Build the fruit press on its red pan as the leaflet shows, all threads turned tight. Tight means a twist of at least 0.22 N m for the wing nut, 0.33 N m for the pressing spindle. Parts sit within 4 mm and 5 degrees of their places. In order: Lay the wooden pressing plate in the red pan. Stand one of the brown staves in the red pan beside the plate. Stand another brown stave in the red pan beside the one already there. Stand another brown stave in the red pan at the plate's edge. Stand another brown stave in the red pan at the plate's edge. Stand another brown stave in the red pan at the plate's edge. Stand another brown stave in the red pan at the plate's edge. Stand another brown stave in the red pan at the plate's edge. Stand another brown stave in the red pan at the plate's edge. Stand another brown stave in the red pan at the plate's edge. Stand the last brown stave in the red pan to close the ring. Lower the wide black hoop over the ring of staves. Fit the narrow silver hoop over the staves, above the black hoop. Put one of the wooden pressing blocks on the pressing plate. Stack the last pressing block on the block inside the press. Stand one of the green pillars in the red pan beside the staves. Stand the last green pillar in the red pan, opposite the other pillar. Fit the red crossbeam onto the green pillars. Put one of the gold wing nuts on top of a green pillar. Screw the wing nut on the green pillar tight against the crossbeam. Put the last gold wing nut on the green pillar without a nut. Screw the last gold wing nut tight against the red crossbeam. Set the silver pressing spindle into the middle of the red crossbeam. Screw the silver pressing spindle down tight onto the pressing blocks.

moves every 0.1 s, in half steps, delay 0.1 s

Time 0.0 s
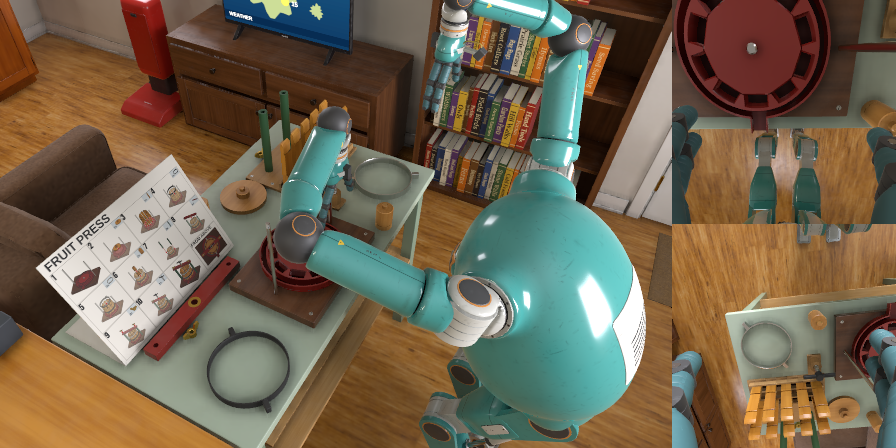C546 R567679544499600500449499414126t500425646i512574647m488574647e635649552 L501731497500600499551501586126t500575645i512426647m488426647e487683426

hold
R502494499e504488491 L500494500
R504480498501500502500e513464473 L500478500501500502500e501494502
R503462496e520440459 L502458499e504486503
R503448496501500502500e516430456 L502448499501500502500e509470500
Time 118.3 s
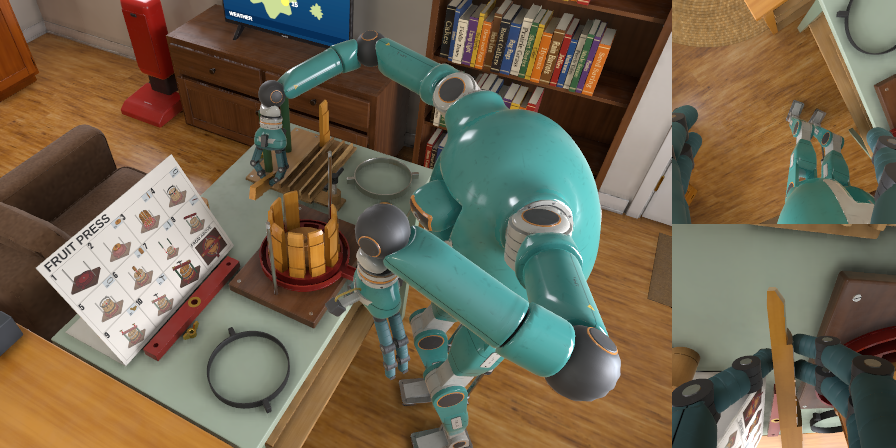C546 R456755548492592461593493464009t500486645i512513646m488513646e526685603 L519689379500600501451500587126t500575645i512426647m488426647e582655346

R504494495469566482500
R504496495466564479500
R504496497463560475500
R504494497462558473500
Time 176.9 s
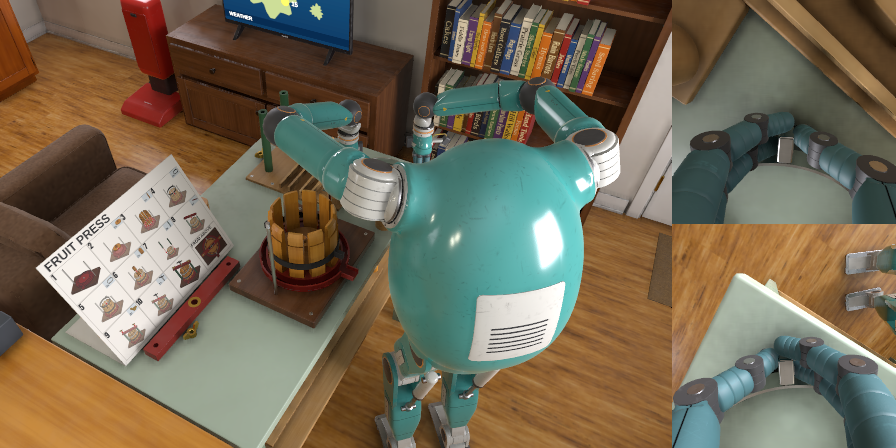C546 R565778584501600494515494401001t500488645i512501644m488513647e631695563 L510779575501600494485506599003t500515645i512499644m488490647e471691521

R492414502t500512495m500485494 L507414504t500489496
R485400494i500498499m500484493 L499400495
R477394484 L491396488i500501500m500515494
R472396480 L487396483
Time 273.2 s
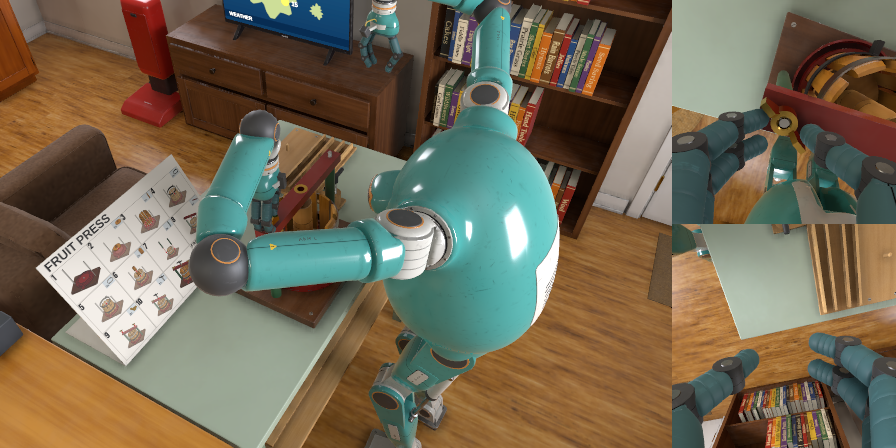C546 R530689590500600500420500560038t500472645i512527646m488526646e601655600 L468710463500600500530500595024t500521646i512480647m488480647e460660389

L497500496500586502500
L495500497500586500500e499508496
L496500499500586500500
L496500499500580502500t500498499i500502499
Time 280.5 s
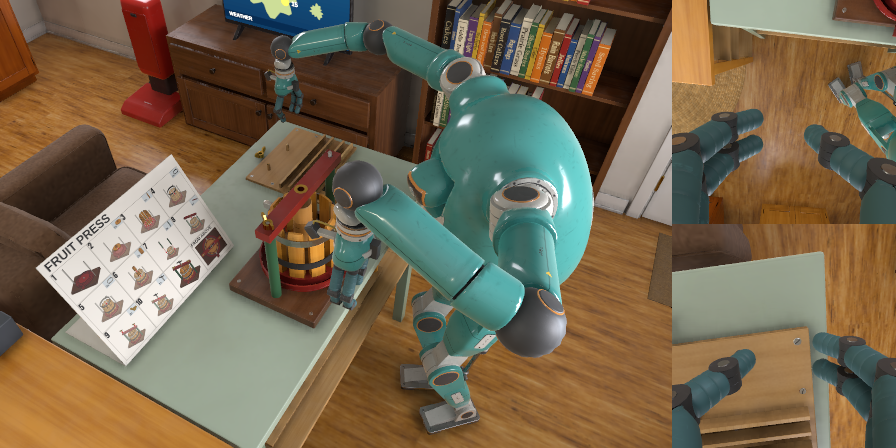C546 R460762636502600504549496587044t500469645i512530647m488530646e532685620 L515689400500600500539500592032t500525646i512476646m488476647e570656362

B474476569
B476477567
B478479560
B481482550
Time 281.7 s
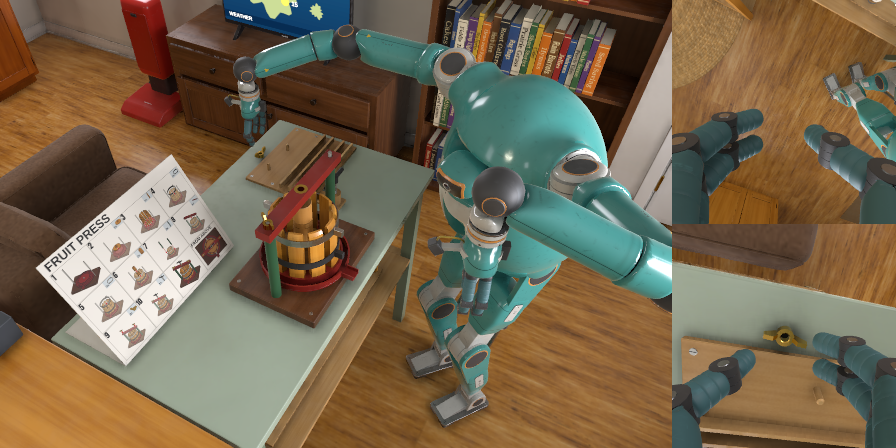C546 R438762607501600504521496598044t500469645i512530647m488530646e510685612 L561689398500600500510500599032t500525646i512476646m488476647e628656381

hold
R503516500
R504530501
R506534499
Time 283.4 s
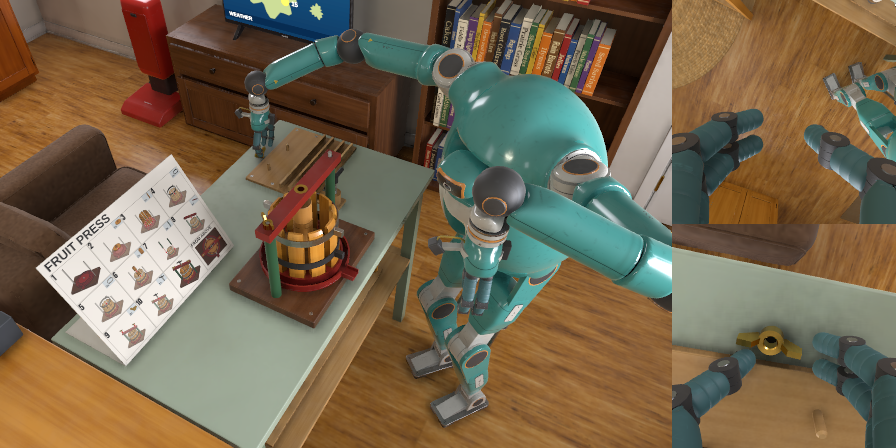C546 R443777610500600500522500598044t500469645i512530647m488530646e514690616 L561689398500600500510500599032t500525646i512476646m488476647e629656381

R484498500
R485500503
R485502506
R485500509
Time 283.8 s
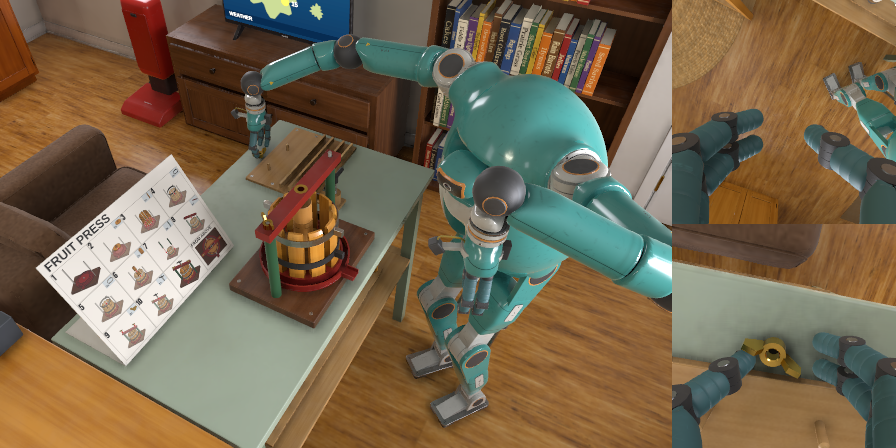C546 R440777610500600500522500598044t500469645i512530647m488530646e511693613 L561689398500600500510500599032t500525646i512476646m488476647e629656381

R487500510
R488500511
R490500512
R493498512
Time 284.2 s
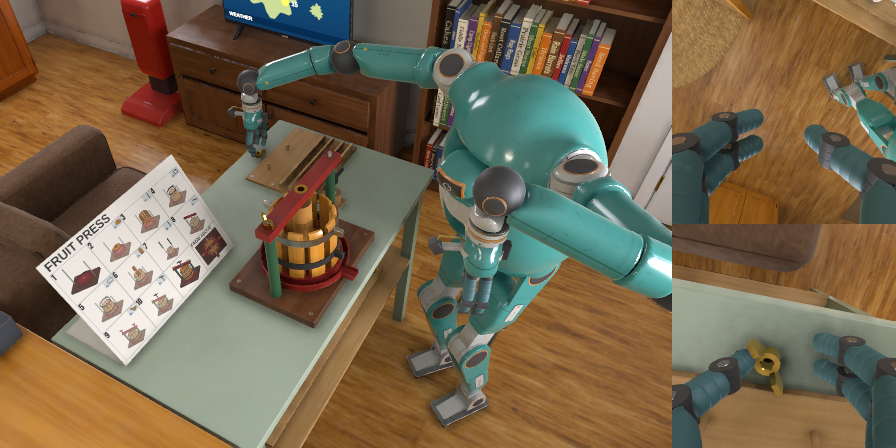C546 R437777612500600500522500598044t500469645i512530647m488530646e509695608 L561689398500600500510500599032t500525646i512476646m488476647e629656381

R496488507
R502476501
R506472489501500498500
R509478479504500498500
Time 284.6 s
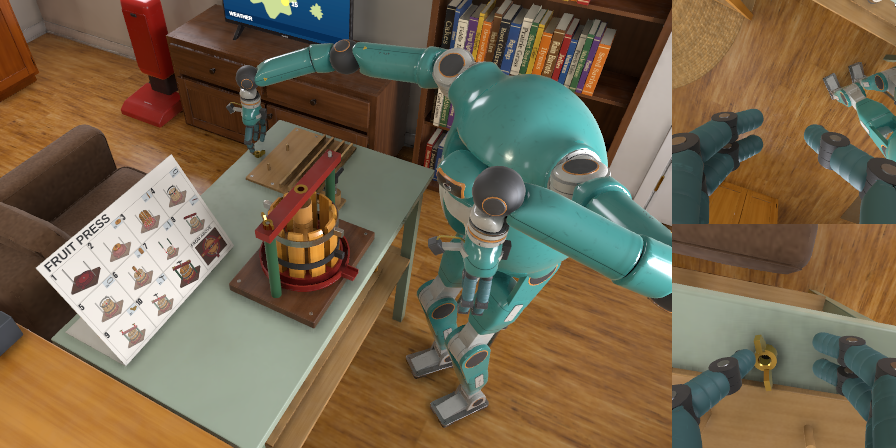C546 R437773613500600500522500598044t500469645i512530647m488530646e509694608 L561689398500600500510500599032t500525646i512476646m488476647e629656381

R509482474506500499500
R510486475504500498500
R508494484
R502498494
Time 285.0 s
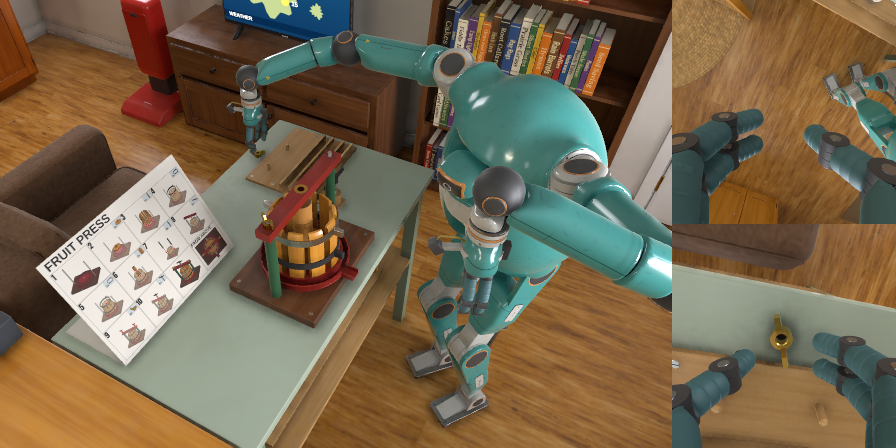C546 R439770608501600503522496598044t500469645i512530647m488530646e510689611 L561689398500600500510500599032t500525646i512476646m488476647e629656381

hold
hold
R498508499500492500500
R497514497500486500500
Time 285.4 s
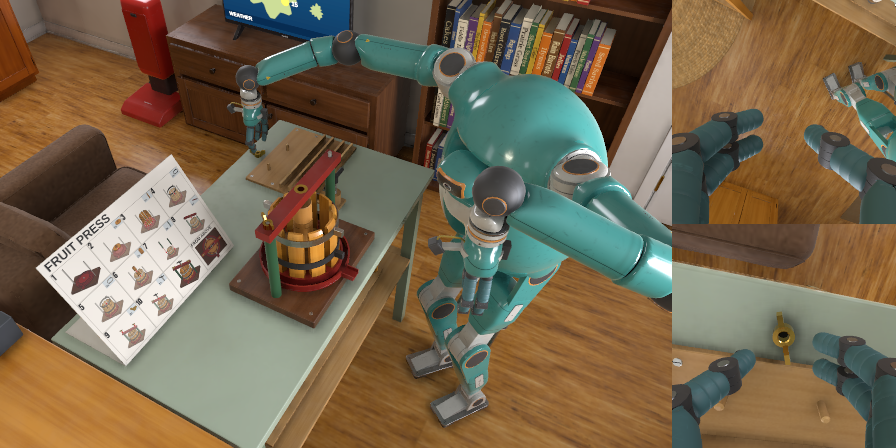C546 R439770608501600503521497598044t500469645i512530647m488530646e510689612 L561689398500600500510500599032t500525646i512476646m488476647e629656381

R496522499500486500500
R496528499502488501500
R498534499
R500534500
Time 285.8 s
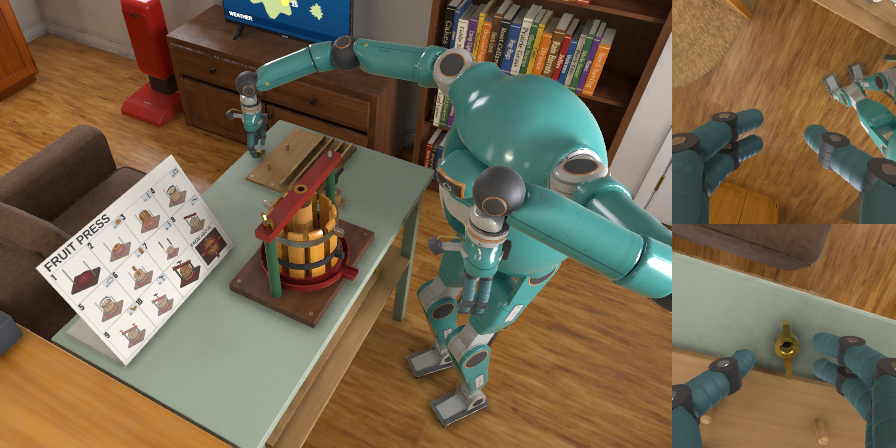C546 R438775607500600504512496599044t500469645i512530647m488530646e509692610 L561689398500600500510500599032t500525646i512476646m488476647e629656381

R500520500
hold
R500500500
hold
Rt500503500i500496500m500497500
Rt500504500i500495500m500496500
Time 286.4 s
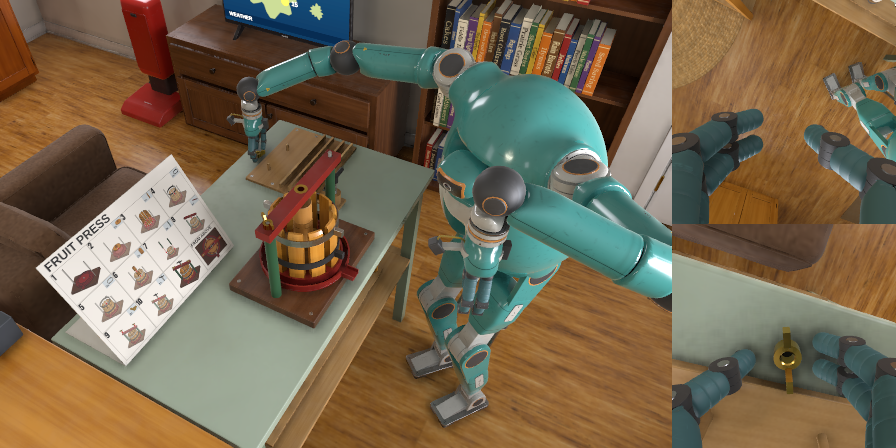C546 R438779608500600504512496599044t500469645i512530647m488530646e509695608 L561689398500600500510500599032t500525646i512476646m488476647e629656381

Rt500504500i500495500m500496500
Rt500504500i500495500m500496500
Rt500504500i500495500m500496500
Rt500504500i500495500m500496500
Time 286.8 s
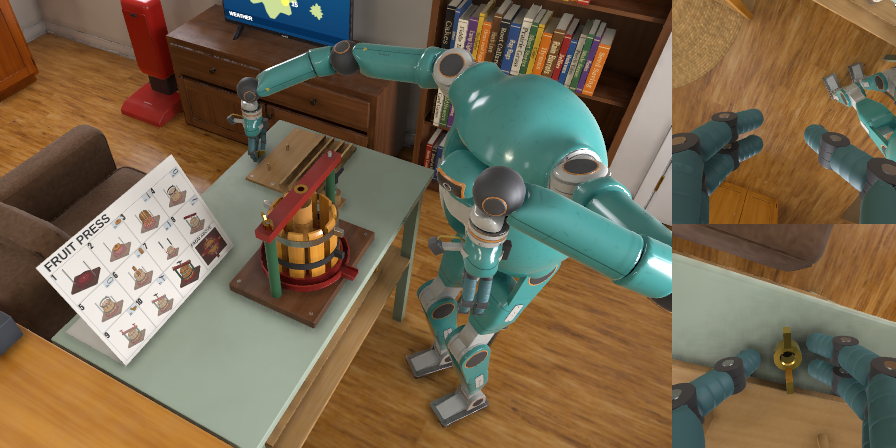C546 R438779607500600504512496599035t500473645i512525647m488526646e509695608 L561689398500600500510500599032t500525646i512476646m488476647e629656381

Rt500504500i500495500m500496500
Rt500504500i500495500m500496500
Rt500504500i500495500m500496500
Rt500504500i500495500m500496500
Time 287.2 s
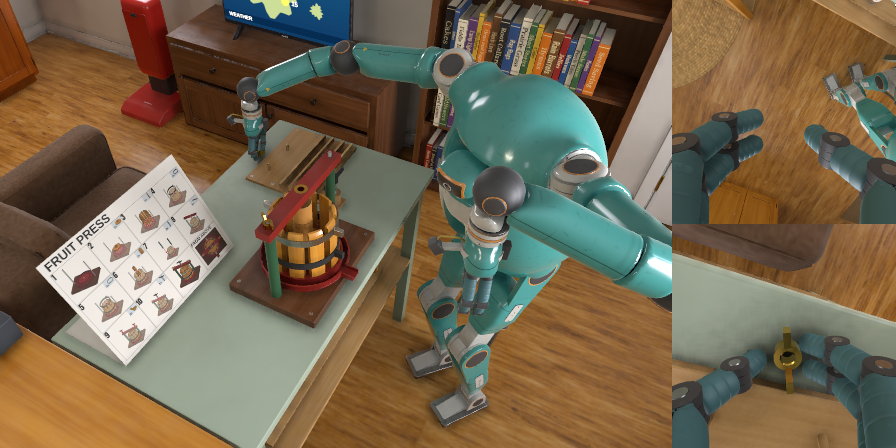C546 R438779608500600504512496599024t500478645i512519647m488521646e509695608 L561689398500600500510500599032t500525646i512476646m488476647e629656381

Rt500504500i500495500m500496500
Rt500504501i500495500m500496501
Rt500504501i500499500m500496501
Rt500499500m500495500
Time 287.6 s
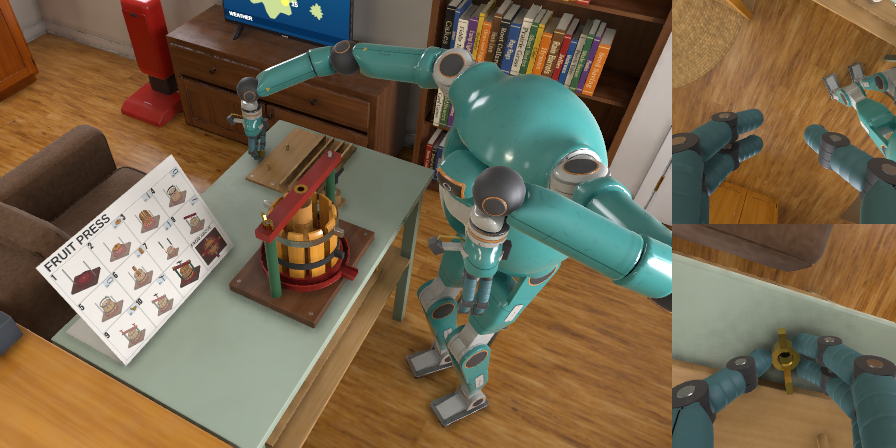C546 R438779608500600504512496599016t500482645i512514647m488517646e509695608 L561689398500600500510500599032t500525646i512476646m488476647e629656381

Rm500497499
Rt500512495i500490496m500492496
Rt500522491i500484494m500487494
Rt500520492i500486495m500488495
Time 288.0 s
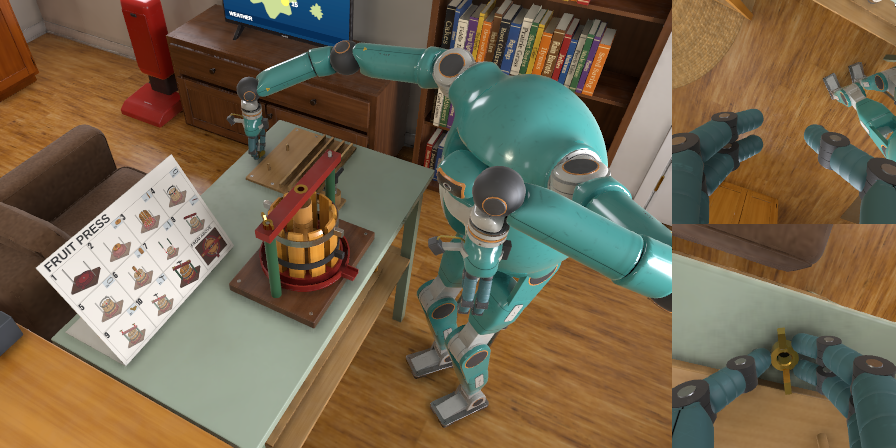C546 R438779608500600504512496599015t500482646i512514647m488514647e509695608 L561689398500600500510500599032t500525646i512476646m488476647e629656381

Rt500520491i500485494m500485494
hold
hold
R506476492500494500500
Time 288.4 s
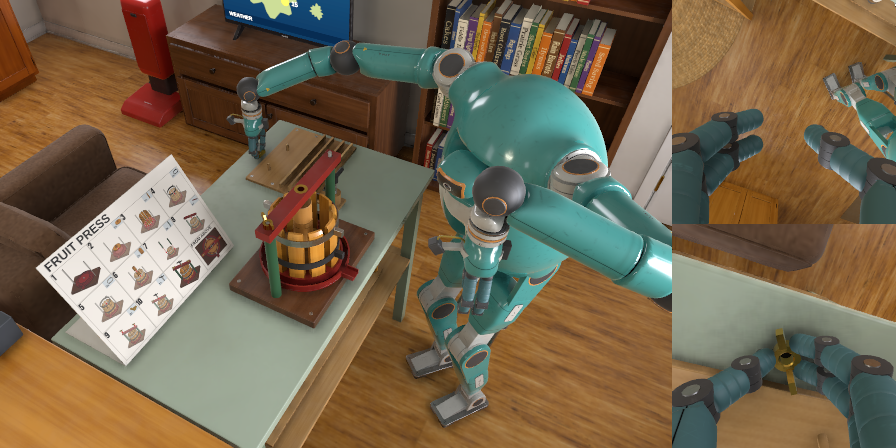C546 R438779608500600504512496599010t500485645i512512646m488514646e509695608 L561689398500600500510500599032t500525646i512476646m488476647e629656381

R515452482498488499500
R532438464498480499500
R547436446500474500500
R555432434500470500500t500520490i500483492m500484493
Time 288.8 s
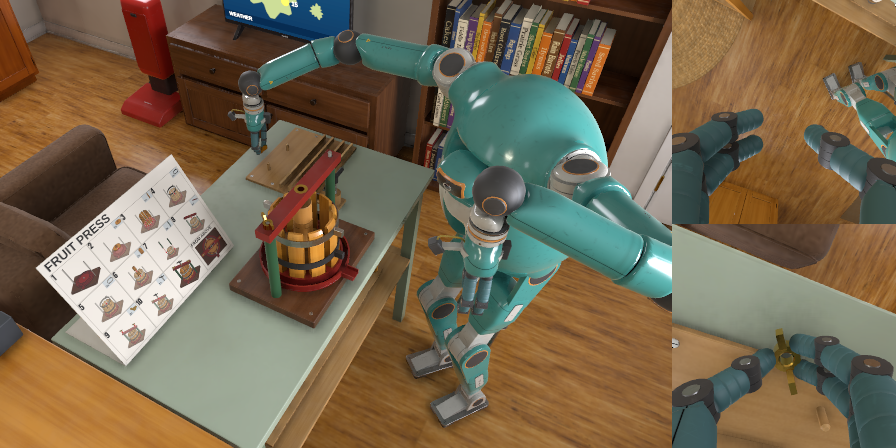C546 R442771603500600504503496600010t500486645i512512646m488514646e512688614 L561689398500600500510500599032t500525646i512476646m488476647e629656381

R560432428498468499500t500523488i500481491m500482492
R562432424498468499500t500525487i500479490m500480491
R564432426500468497500t500526486m500479491
R563432427500468497500
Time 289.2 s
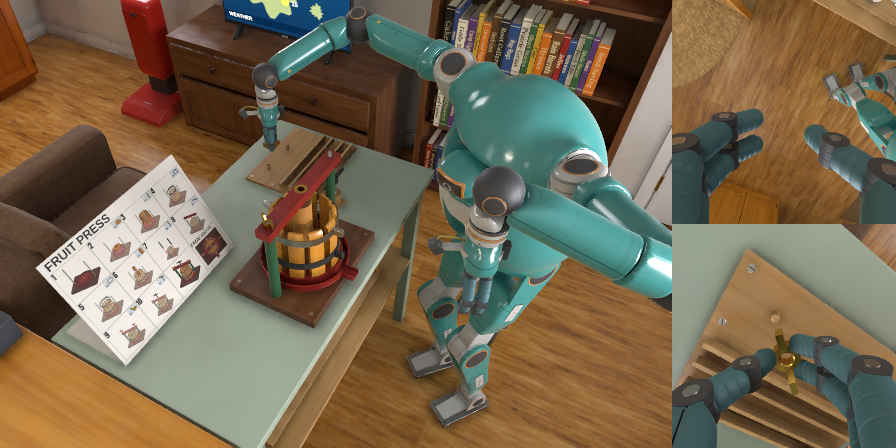C546 R455756588499600503480496598010t500486645i512512646m488514646e518676622 L561689398500600500510500599032t500525646i512476646m488476647e629656381

R561432426498466499500i500478489
R561434426498466499500e507468501
R561432426498468499500
R563432427500468497500
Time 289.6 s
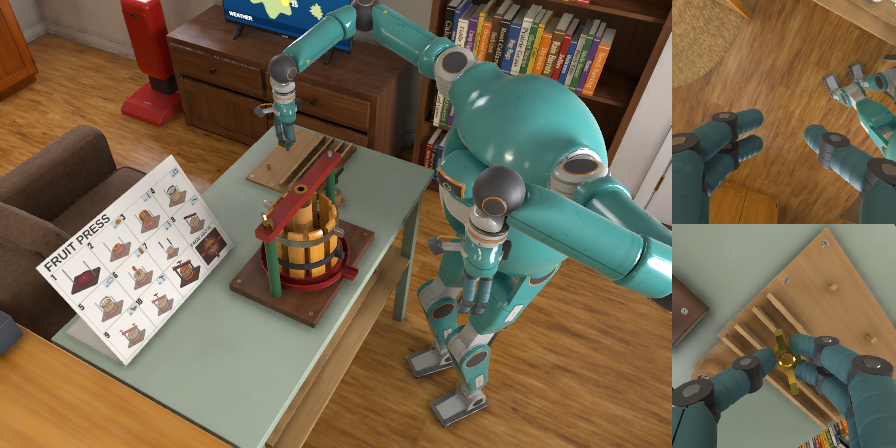C546 R468741572498600503456496590009t500486645i512512646m488514646e521669624 L561689398500600500510500599032t500525646i512476646m488476647e629656381

R561432429501468498500
R561432426500468500500
R560434428498468499500
R560434428500468497500
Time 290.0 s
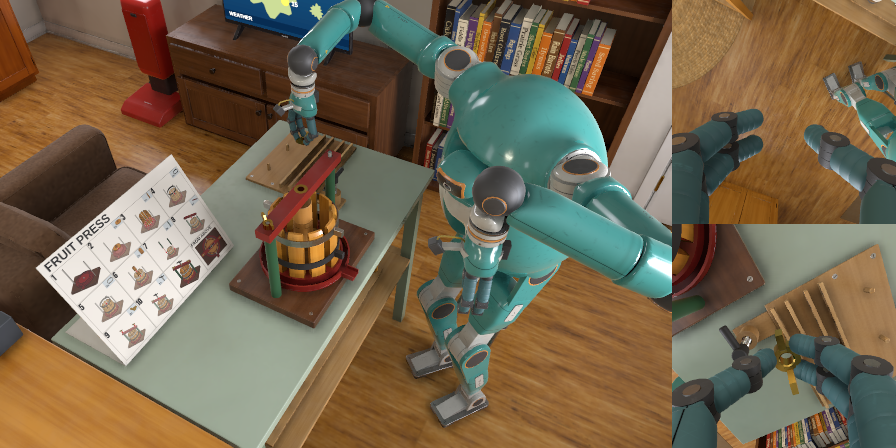C546 R482725556497600503435496576009t500486645i512512646m488514646e520665621 L561689398500600500510500599032t500525646i512476646m488476647e629656381

R560432428501468498500e472478459
R560434428500468500500
R560438430500468500500
R546464447500474497500
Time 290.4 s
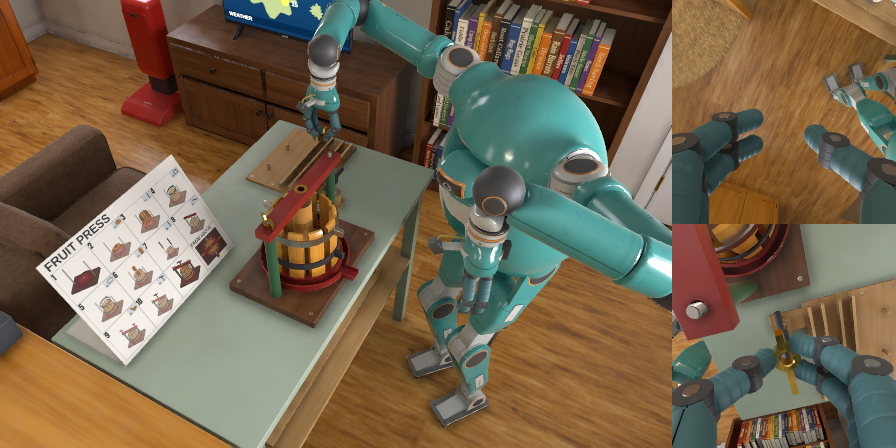C546 R493712542497600502421496561009t500486645i512512646m488514646e514661612 L561689398500600500510500599032t500525646i512476646m488476647e629656381

R528494466500484497500
R513506485500492500500
R504504495
hold
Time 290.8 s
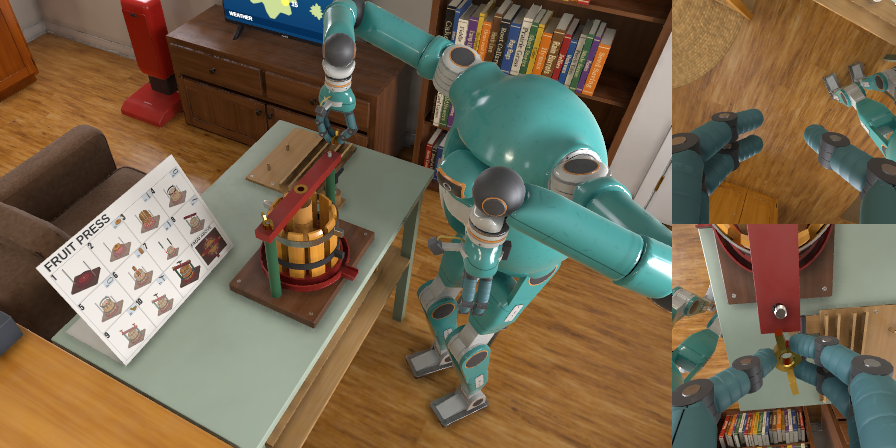C546 R502707532496600502411496546009t500486645i512512646m488514646e510660605 L561689398500600500510500599032t500525646i512476646m488476647e629656381

R500500500498500499500
hold
R497500500
R493502489
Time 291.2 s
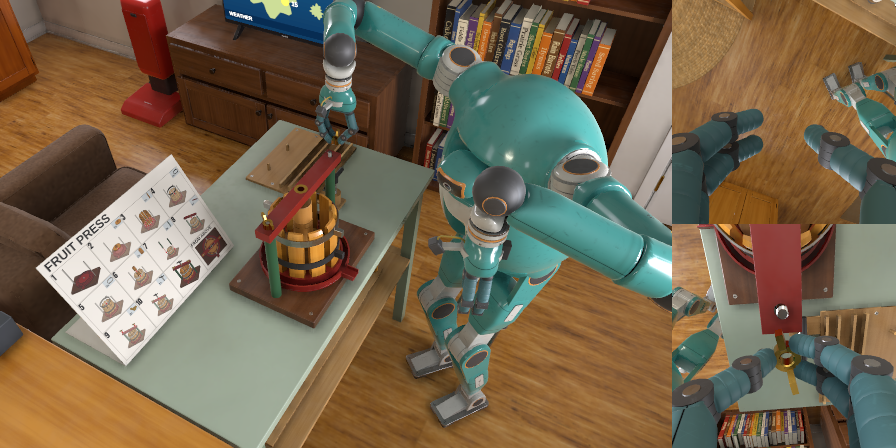C546 R502707532497600501411496546009t500486645i512512646m488514646e510660605 L561689398500600500510500599032t500525646i512476646m488476647e629656381

R489504475500500503500
R486506467
R486506467500500503500
R489504478
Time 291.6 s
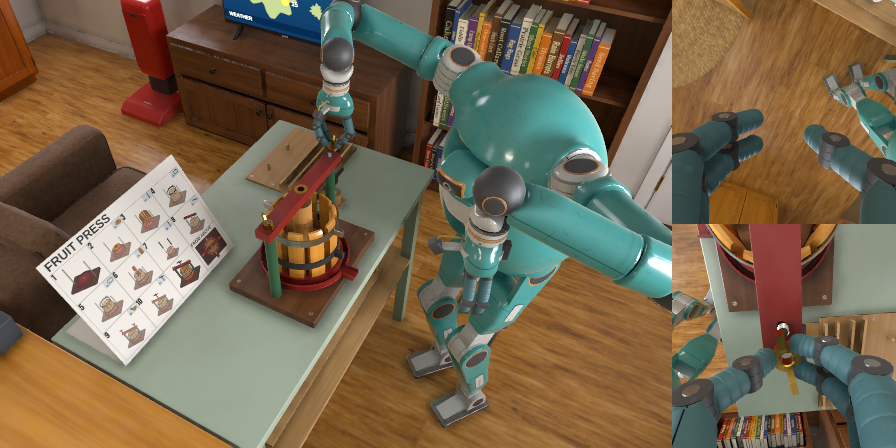C546 R500708528496600502411495546009t500486645i512512646m488514646e507661601 L561689398500600500510500599032t500525646i512476646m488476647e629656381

hold
hold
hold
R500502500
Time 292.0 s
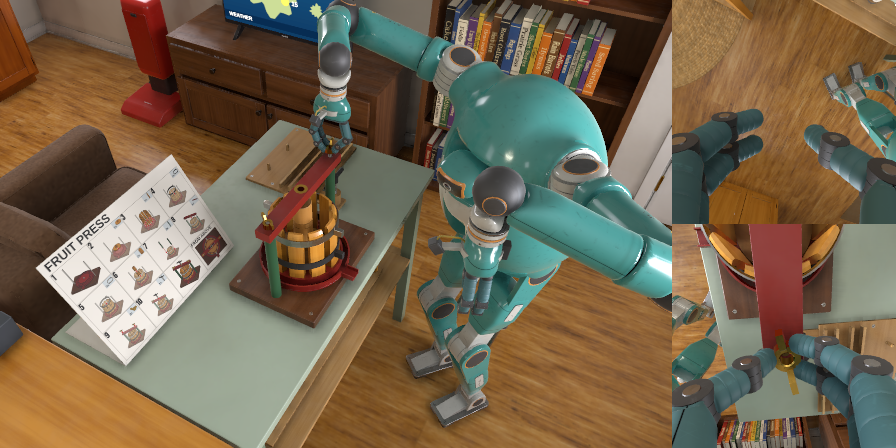C546 R499708525495600502411495546009t500486645i512512646m488514646e506661598 L561689398500600500510500599032t500525646i512476646m488476647e629656381

R500508500
R500510500
R500510500
R500510500
